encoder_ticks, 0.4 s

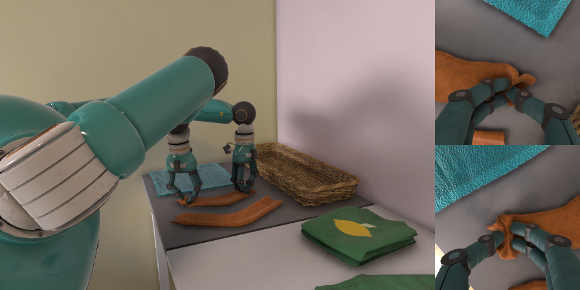R joints 144 11 -110 79 118 -55 130, 445 182 798, 9 9 -99, 72 -69 0, 8, tips 0 -13 146, 12 12 147, -12 13 146. L joints 114 47 -82 70 -85 84 59, 624 124 796, 0 0 -100, 98 19 0, 0, tips 0 6 143, 12 -5 145, -12 -6 145. Torso joints 352. Base. Camera 52 -648 1181, 51 82 -24, 84 -54 -6
3692,2178,800,2943,3386,1421,3526,8,0,-13,146,12,12,147,-12,13,146,3349,2577,1121,2839,1078,3003,2715,0,0,6,143,12,-5,145,-12,-6,145,352,0,0,2048

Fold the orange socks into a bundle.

3684,2183,797,2943,3383,1425,3519,0,0,4,139,12,-2,142,-12,2,142,3346,2576,1119,2836,1077,3001,2713,0,0,-10,134,12,8,139,-12,8,138,352,0,0,2048
